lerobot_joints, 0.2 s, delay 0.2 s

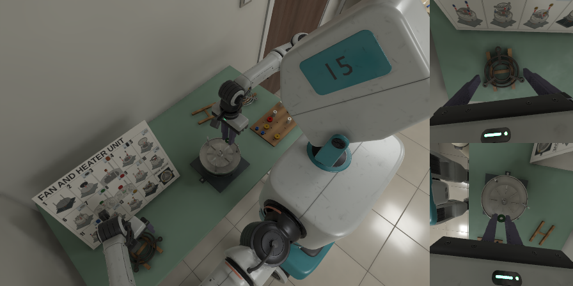R joints 99 16 -93 103 -81 88 -4, 386 -11 994, -1 -1 -100, 100 1 -1, 22. L joints 107 90 -123 107 -95 75 28, 352 480 872, 0 0 -100, 17 -99 0, 125. Torso joints 391. Camera 59 388 1809, 37 -37 -85, -71 -71 0
{"right_j1.pos": 99.3, "right_j2.pos": 16.0, "right_j3.pos": -93.2, "right_j4.pos": 102.9, "right_j5.pos": -81.0, "right_j6.pos": 87.8, "right_j7.pos": -4.0, "right_grip.pos": 17, "left_j1.pos": 106.9, "left_j2.pos": 89.7, "left_j3.pos": -122.8, "left_j4.pos": 107.2, "left_j5.pos": -94.8, "left_j6.pos": 74.8, "left_j7.pos": 27.9, "left_grip.pos": 98, "t1.pos": 391.3}

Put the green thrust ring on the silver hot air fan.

{"right_j1.pos": 96.2, "right_j2.pos": 9.1, "right_j3.pos": -95.1, "right_j4.pos": 97.2, "right_j5.pos": -84.3, "right_j6.pos": 85.1, "right_j7.pos": -2.8, "right_grip.pos": 0, "left_j1.pos": 106.9, "left_j2.pos": 89.7, "left_j3.pos": -122.8, "left_j4.pos": 107.2, "left_j5.pos": -94.7, "left_j6.pos": 74.8, "left_j7.pos": 27.8, "left_grip.pos": 98, "t1.pos": 391.4}
